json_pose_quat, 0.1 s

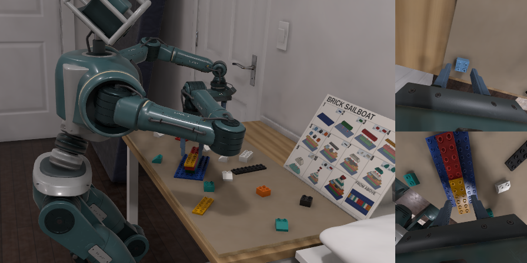R 315 -73 87, 0 0 -100, 91 -41 0, 46. L 546 377 61, 1 0 -100, -98 -21 -1, 46. Base. Camera -66 -1416 650, 27 91 -33, 96 -27 5
{"right": {"position": [0.315, -0.073, 0.087], "rotation": [0.001, -0.839, -0.545, -0.002], "gripper": 0.046}, "left": {"position": [0.546, 0.377, 0.061], "rotation": [0.003, -0.777, 0.629, -0.004], "gripper": 0.046}, "base": [0.000, 0.000, 0.000]}

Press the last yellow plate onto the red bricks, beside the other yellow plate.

{"right": {"position": [0.316, -0.097, 0.103], "rotation": [0.001, -0.846, -0.534, -0.002]}}
